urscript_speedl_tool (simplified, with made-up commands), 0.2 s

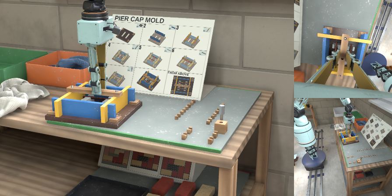R -178 491 1535, 0 100 0, -35 0 -94, 27. Base. Camera 603, -1 33 94, 100 2 0

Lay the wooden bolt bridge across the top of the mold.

speedl(in_tool([0.000, 0.001, 0.002, 0.00, 0.00, 0.00]), a=5)
rq_move(196)
set_base([0.000, 0.000, 0.00])
